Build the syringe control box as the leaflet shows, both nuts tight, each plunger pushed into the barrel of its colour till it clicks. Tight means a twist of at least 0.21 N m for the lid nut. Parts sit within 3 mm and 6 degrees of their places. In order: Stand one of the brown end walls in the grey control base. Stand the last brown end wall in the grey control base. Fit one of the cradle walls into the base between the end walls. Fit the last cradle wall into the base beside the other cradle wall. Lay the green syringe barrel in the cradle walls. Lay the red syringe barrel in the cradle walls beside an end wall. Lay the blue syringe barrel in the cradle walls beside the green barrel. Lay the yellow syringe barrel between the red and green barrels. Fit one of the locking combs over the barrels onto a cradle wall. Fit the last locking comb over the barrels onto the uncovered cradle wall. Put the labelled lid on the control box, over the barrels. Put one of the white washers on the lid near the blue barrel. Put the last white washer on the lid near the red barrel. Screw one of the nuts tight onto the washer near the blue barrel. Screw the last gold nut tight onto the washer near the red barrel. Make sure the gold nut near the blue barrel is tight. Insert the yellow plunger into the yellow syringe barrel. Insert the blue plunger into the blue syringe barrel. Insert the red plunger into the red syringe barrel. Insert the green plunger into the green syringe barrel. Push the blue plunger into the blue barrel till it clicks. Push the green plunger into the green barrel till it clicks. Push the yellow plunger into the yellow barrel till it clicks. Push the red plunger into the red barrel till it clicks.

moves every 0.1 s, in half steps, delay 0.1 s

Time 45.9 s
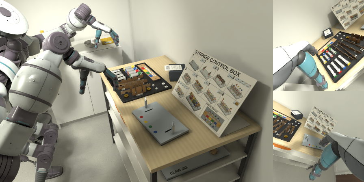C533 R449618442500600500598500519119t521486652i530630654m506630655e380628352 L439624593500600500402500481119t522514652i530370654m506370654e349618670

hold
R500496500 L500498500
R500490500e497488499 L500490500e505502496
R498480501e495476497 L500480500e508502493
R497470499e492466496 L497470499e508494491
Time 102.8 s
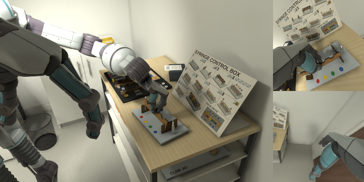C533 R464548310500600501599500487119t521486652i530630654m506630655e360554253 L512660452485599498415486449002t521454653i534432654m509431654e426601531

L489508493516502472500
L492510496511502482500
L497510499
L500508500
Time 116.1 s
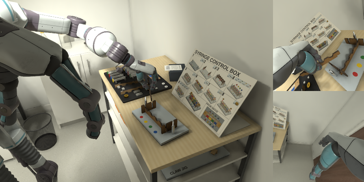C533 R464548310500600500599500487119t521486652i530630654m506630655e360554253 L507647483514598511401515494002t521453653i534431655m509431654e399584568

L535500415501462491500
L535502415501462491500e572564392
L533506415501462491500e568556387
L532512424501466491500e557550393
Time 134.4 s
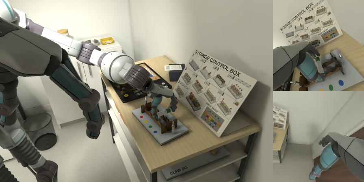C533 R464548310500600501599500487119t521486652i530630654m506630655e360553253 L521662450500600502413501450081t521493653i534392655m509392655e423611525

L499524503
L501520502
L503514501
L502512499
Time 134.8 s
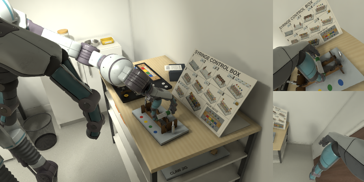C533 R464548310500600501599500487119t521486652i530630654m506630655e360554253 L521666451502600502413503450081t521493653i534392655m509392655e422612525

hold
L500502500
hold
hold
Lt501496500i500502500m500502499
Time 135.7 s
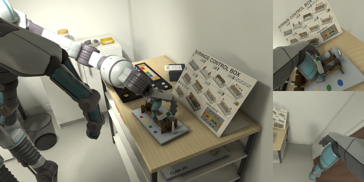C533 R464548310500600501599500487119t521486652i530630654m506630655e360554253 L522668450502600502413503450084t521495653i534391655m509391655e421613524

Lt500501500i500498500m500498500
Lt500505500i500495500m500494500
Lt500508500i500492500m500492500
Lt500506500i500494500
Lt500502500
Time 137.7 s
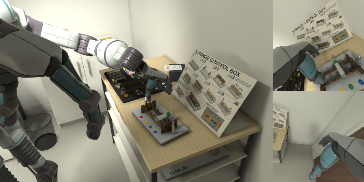C533 R464548310500600501599500487119t521486652i530630654m506630655e360554253 L516648469502600502413503452094t521499653i533385655m509385655e417603540

L467504605499504503500
L467506605
L468504607500502500500e435450578
L468504607e436442574
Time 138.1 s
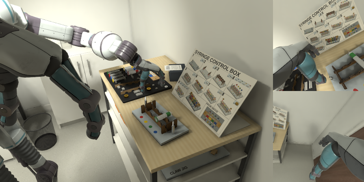C533 R464549310500600501599500487119t521486652i530630654m506630655e359553253 L509649492501600502412502453094t521499653i533385655m509385655e404596558

L468504607500502500500e436438569
L468504607
L467506605499502503500
L469502605499502503500
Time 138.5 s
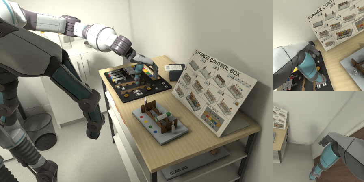C533 R464549310500600501599500487119t521486652i530630654m506630655e360554253 L502650514502600502411502455094t521499653i533385655m509385655e390583573

L470502607
L468506607500502500500
L467504605
L467504605498502501500
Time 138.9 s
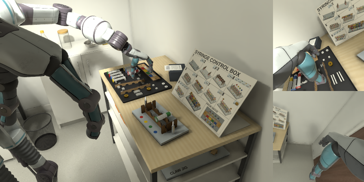C533 R464548310500600501599500487119t521486652i530630654m506630655e360554253 L496650537501600502410502456094t521499653i533385655m509385655e378568583

L468504607
L468504607500502500500
L468504607500502500500
L468504607499502503500
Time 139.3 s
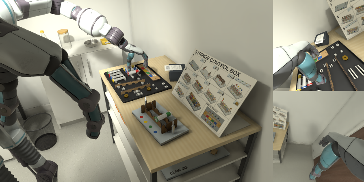C533 R464548310500600501599500487119t521486652i530630654m506630655e360554253 L489651559501600502409502458094t521499653i533385655m509385655e369550589

L470504607
L470506602500502500500
L472512593
L478526568
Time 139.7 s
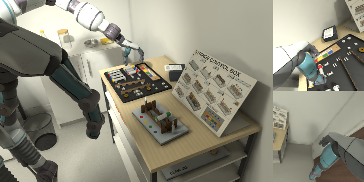C533 R464548310500600501599500487119t521486652i530630654m506630655e360554253 L483652581500600501409501459094t521499653i533385655m509385655e364536590

L488536540
L495536516
L501524504
L500514500
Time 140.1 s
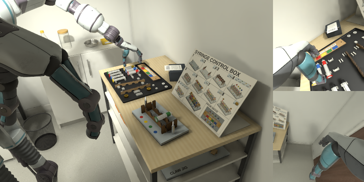C533 R464548310500600501599500487119t521486652i530630654m506630655e360554253 L480659589500600501409501459094t521499653i533385655m509385655e364536590

L499508498
hold
hold
hold
L501512497
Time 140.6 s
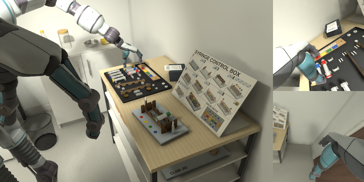C533 R464548310500600501599500487119t521486652i530630654m506630655e360554253 L480660589500600501409501459094t521499653i533385655m509385655e364538590

L503524495500502500500
L504540492
L506546492
L503546495
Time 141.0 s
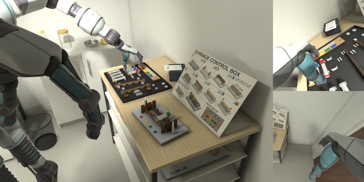C533 R464548310500600501599500487119t521486652i530630654m506630655e360554253 L481664588500600501408501460094t521499653i533385655m509385655e365542590

L502538499
L500528500
L500518500500500500500
L500508500
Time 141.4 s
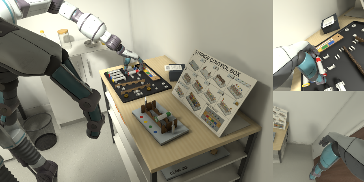C533 R464548310500600500599500487119t521486652i530630654m506630655e360554253 L481673587500600501408500460094t521499653i533385655m509385655e366549589

hold
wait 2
Lt500497500i500503500m500503500
Lt500496500i500504500m500505500
Lt500496500i500504500m500505500
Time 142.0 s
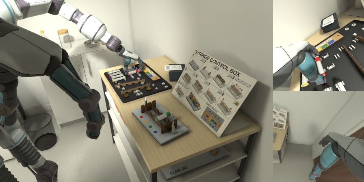C533 R464548310500600501599500487119t521486652i530630654m506630655e360554253 L481674587500600501408500460091t521498653i533386655m509387655e367550589

Lt500496500i500504500m500505500
Lt500496500i500504500m500505500
Lt500501500i501504500m500500499
Lt500499500i501500500m500501500
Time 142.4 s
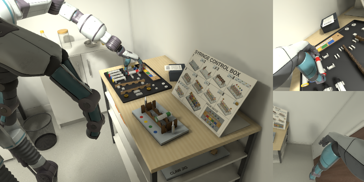C533 R464548310500600501599500487119t521486652i530630654m506630655e360554253 L481674587500600501408500460084t522495653i533391655m509391655e367550589

Lt500494500i500501500m500502500
Lt500489500i499502500m500504500
Li499504500m500505499
Lt500490500i499506500m500507499
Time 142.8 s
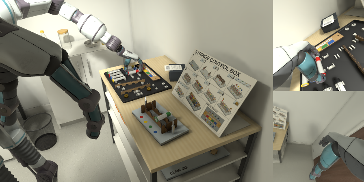C533 R464548310500600501599500487119t521486652i530630654m506630655e360554253 L481674587500600501408500460082t521493653i534390655m509391655e367550589

hold
Li500506500
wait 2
L499490498
L499480498
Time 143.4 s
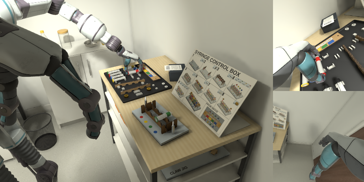C533 R464548310500600501599500487119t521486652i530630654m506630655e360554253 L481674587500600501408500460080t521493653i534391654m509392654e367550589

L500468500
L500462500
L501440502
L500424494
